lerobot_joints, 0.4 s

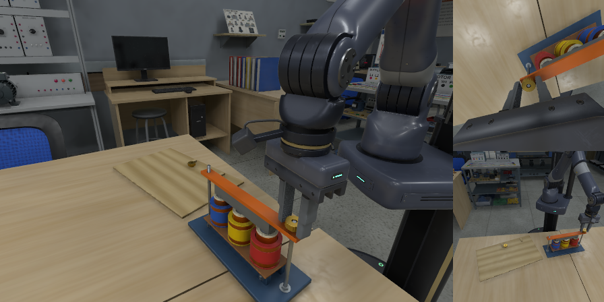R joints -42 44 77 0 59 -163, 430 340 918, 0 0 -100, 43 -90 0, 31. Torso joints 504. Base. Camera 540 636 1160, -2 -92 -39, -100 2 1
{"j1.pos": -42.5, "j2.pos": 43.8, "j3.pos": 77.5, "j4.pos": 0.0, "j5.pos": 58.9, "j6.pos": -163.2, "grip.pos": 28, "t1.pos": 503.9, "forward.pos": 0.0, "left.pos": 0.0, "turn_left.pos": 0.0}

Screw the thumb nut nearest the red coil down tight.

{"j1.pos": -42.5, "j2.pos": 43.9, "j3.pos": 77.4, "j4.pos": 0.1, "j5.pos": 59.1, "j6.pos": -138.2, "grip.pos": 18, "t1.pos": 503.9, "forward.pos": 0.0, "left.pos": 0.0, "turn_left.pos": 0.0}
